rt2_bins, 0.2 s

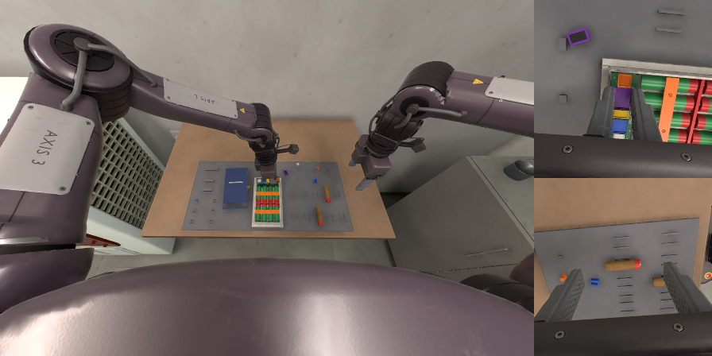R 426 -281 157, 0 0 -100, -100 1 0, 80. L 478 -24 54, -1 -17 -99, -100 0 1, 16. Base. Head 0 58. Camera 125 -2 625, 53 0 -85, 0 -100 0

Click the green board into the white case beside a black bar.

0 128 128 128 128 128 128 70 128 128 124 128 128 128 227 128 128 128 128 128
